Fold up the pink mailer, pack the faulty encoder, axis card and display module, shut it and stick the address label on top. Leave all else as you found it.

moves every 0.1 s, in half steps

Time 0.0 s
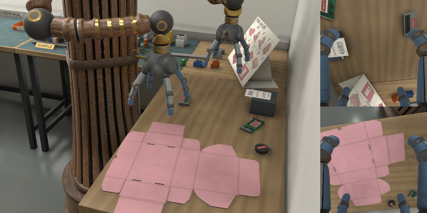C529 R504657557500600500594500535195t500390679i609500679m500609679r391500679e399592562 L582658652500600500406500465196t500610679i610500679m500390679r390500679e559596753

R498498501 L498498501
R497504495500490500500
R498512485500476500500
R498516479500466500500
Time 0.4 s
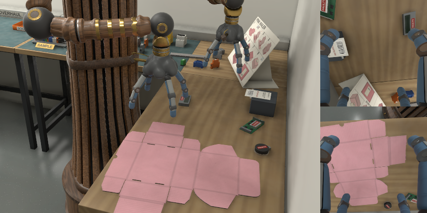C529 R504659555500600500589500546195t500390679i609500679m500609679r391500679e400591562 L582658652500600500406500465196t500610679i610500679m500390679r390500679e559596753

R498518479500464500500
R498518479501464498500
R498516479501464498500
R498516479498466499500
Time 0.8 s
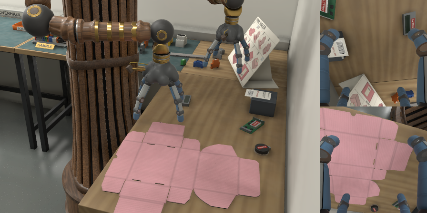C529 R504663550500600501575500566195t500390679i609500679m500609679r391500679e400588559 L582658652500600500406500465196t500610679i610500679m500390679r390500679e559596753

R500518479498466499500
R500518479501464498500e508482488
R498516479500464500500
R498516479500466500500
